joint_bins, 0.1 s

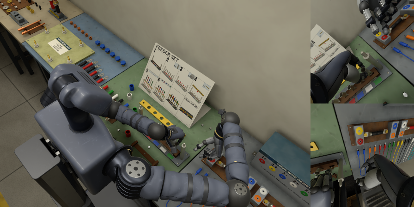R joints 77 54 -86 95 100 -104 93, 414 -252 960, -70 47 -53, 19 -60 -78, 19, tips 15 23 124, 15 70 125, 7 43 74, -10 40 66, -21 39 60. L joints 38 -2 -73 106 3 -103 66, 398 -130 898, 0 0 -100, -98 18 0, 4, tips 16 -33 124, 16 -59 126, 7 -45 63, -10 -43 56, -22 -41 51. Torso joints 729. Base. Camera -94 -491 2027, 42 43 -80, 72 -70 0

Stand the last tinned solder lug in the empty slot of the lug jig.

128 128 128 128 128 128 128 50 128 128 128 128 128 128 128 128 128 128 128 128 128 128 128 128 130 126 129 128 131 126 0 128 128 128 128 128 128 128 128 128 128 128 128 128 128 128 128 128 128 128
